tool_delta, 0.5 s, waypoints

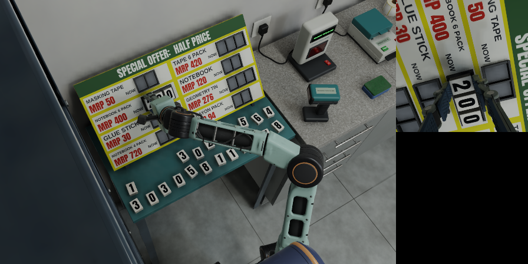R -139 1148 744, -39 65 66, -32 -76 56, 43. Base. Camera 1334, 1 87 48, 100 -2 0

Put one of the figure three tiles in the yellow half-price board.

R500499487500500500507 B500500500
